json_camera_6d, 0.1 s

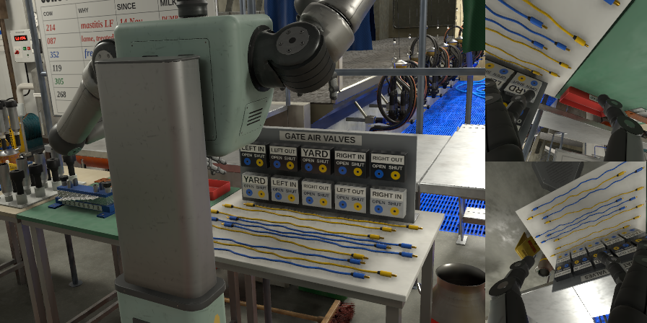R 199 -191 1371, 11 94 32, -65 -17 74, 101, tips 0 -61 146, 23 103 129, 0 58 147, -23 103 129. L -160 42 1720, 26 69 68, -97 15 21, 101, tips 0 61 146, 23 -103 129, 0 -58 147, -23 -103 129. Base. Camera 668, -6 -96 -27
{"right": {"position": [0.199, -0.191, 1.371], "rotation": [-0.747, 0.294, -0.596, -0.655, -0.173, 0.736], "gripper": 0.101, "thumb": [0.000, -0.061, 0.146], "index": [0.023, 0.103, 0.129], "middle": [0.000, 0.058, 0.147], "ring": [-0.023, 0.103, 0.129]}, "left": {"position": [-0.160, 0.042, 1.720], "rotation": [-0.047, 0.708, -0.705, -0.965, 0.150, 0.215], "gripper": 0.101, "thumb": [0.000, 0.061, 0.146], "index": [0.023, -0.103, 0.129], "middle": [0.000, -0.058, 0.147], "ring": [-0.023, -0.103, 0.129]}, "base": [0.000, 0.000, 0.000]}

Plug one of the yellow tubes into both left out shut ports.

{"right": {"position": [0.227, -0.152, 1.391], "rotation": [-0.851, 0.306, -0.428, -0.500, -0.216, 0.839], "gripper": 0.087, "thumb": [0.000, -0.056, 0.145], "index": [0.023, 0.102, 0.130], "middle": [0.000, 0.047, 0.146], "ring": [-0.023, 0.102, 0.130]}, "left": {"position": [-0.148, 0.051, 1.733], "rotation": [0.120, 0.677, -0.726, -0.978, 0.205, 0.029], "gripper": 0.087, "thumb": [0.000, 0.055, 0.146], "index": [0.023, -0.102, 0.129], "middle": [0.000, -0.047, 0.147], "ring": [-0.023, -0.102, 0.129]}, "base": [0.000, 0.000, 0.000]}
